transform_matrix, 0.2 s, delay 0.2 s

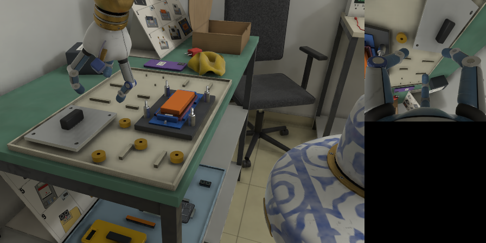R 546 -208 958, 30 -23 -93, 86 -36 37, 76, tips 0 -46 147, 40 23 146, -40 23 147. Base. Camera 326 355 1208, 8 -86 -51, -100 -9 -1
matrix: 0.420 0.857 0.299 0.546 0.903 -0.364 -0.227 -0.208 -0.086 0.366 -0.927 0.958; gripper: 0.076; thumb: 0.000 -0.046 0.147; index: 0.040 0.023 0.146; middle: -0.040 0.023 0.147
base: 0.000 0.000 0.000

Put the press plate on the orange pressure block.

matrix: 0.810 0.361 0.463 0.608 0.477 -0.864 -0.162 -0.185 0.342 0.352 -0.871 0.950; gripper: 0.077; index: 0.040 0.024 0.146
